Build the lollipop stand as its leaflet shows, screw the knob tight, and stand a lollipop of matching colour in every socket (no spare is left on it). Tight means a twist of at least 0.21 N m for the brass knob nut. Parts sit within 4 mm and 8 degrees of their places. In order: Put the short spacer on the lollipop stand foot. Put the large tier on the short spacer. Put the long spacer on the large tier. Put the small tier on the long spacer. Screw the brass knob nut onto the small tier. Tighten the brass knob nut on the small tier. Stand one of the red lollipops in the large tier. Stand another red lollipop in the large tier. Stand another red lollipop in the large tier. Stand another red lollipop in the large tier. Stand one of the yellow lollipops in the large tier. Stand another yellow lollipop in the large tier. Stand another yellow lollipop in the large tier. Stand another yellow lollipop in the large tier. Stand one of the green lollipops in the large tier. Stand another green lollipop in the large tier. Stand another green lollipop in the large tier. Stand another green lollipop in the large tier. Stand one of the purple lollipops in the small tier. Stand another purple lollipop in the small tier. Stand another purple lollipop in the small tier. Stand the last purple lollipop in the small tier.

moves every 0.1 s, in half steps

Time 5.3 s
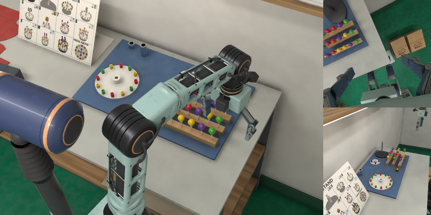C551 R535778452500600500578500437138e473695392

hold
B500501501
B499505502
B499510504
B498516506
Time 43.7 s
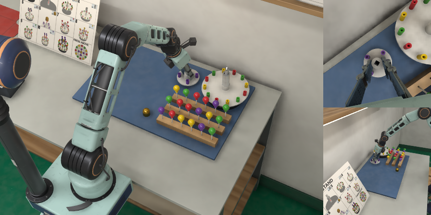C551 R508838566528593522563500422031e457721488

R500412500500510500500e490468468
R500400500500514500500
R505398496500516500500
R513402494500516500500
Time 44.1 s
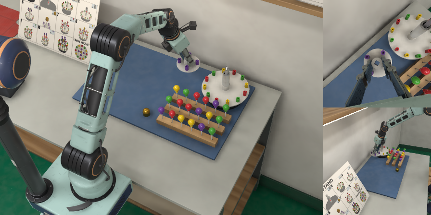C551 R508819565530593520556500417031e454714481

R537416478500516500500
R560432464500516500500
R573446453500514500500
R577452452500514500500
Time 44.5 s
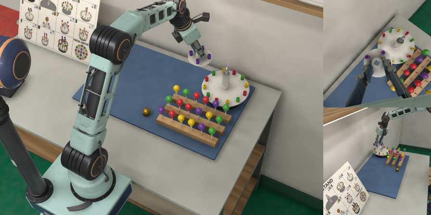C551 R519803558532593517546500411031e455711475

R579454452498516501500
R579456452500516500500
R578460450500516500500
R573470453500516500500
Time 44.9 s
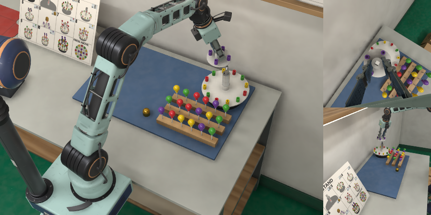C551 R539792546533594512533501406031e459711472

R549502470499514498500
R525530486499512498500
R509524495
R501508497
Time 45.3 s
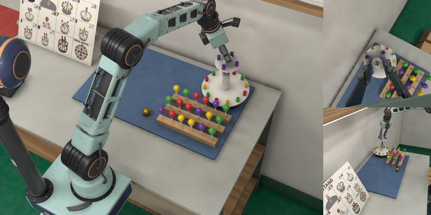C551 R544796542534593510527500404031e462712473

hold
hold
R499514503
R498528501
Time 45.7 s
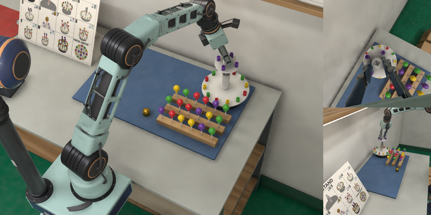C551 R544798542534593510527500404031e462712473

R498534501
R498532501
R500532500
R500532500
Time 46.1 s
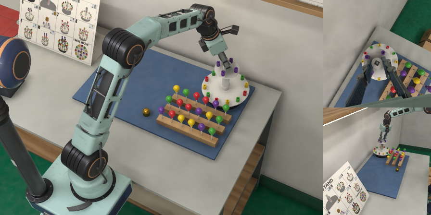C551 R544805542535593510527500404031e463714474

R498532501
R498528501
hold
R498504501
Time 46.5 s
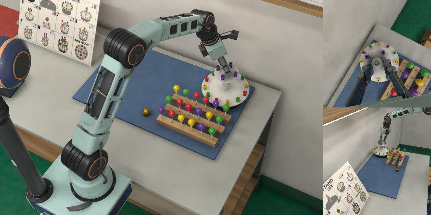C551 R544810542535593510527500404031e464715476

hold
hold
R498500501500500500514
R498500501500500500513
hold
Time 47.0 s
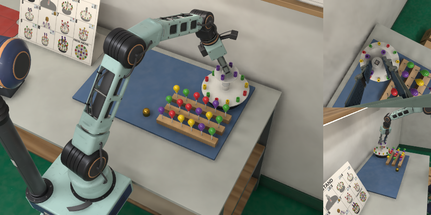C551 R543810543535593509527500404042e464715476

hold
R502484499
R501456502500498500500
R493440498497488503500
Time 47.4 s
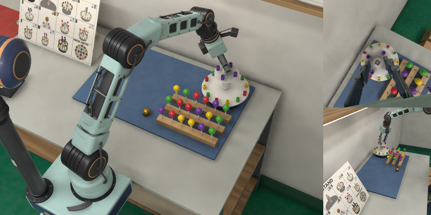C551 R544808543535593510527500404044e463714475

R479448494493476504500
R463470489493468504503
R441498485492466507503
R427516482492466507503
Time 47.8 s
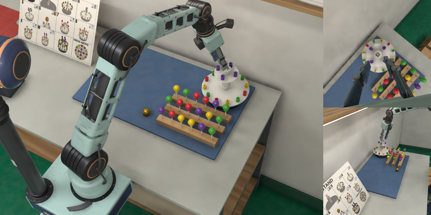C551 R535799540529595512548496412047e460709468

R422524481492466507495
R422524479492466507500
R422524481492466507500
R421524481492466507500
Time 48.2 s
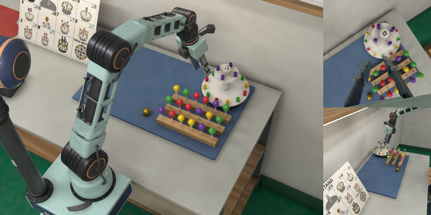C551 R520804537522597513567494426042e455704462

R420524480492468507500
R419524478492468507500
R420524480492466507500
R422526479490466507500
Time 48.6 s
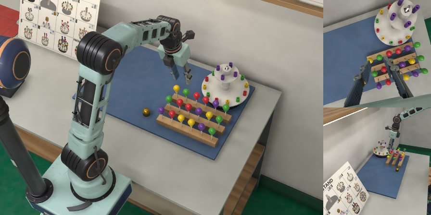C551 R500810532514598511586493449042e449701457

R422524481490466507500
R421526481492466507500
R422524479492466507500
R420524480492466507500
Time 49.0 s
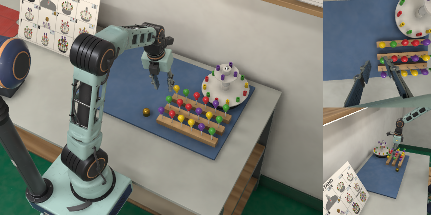C551 R485815528508599508595494470042e446699455

R422524481492468507500
R429530481492468507500
R443540485492466507500
R463542491493472504500
